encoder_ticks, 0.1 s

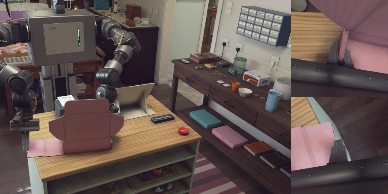R joints 97 34 -122 95 -58 -18 -16, 605 -339 11, 34 -11 -93, -24 -97 3, 0. L joints 91 0 -121 63 -42 -11 -36, 715 -4 28, 52 -12 -84, -23 -97 0, 9. Torso joints 748. Base. Camera 1722 -448 771, -77 47 -43, 49 87 7
3149,2433,658,3131,1384,1841,1863,0,3084,2044,674,2764,1565,1919,1640,9,748,0,0,2048

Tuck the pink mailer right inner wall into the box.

3145,2417,664,3117,1379,1847,1868,0,3068,2041,666,2748,1585,1914,1629,7,747,0,0,2047
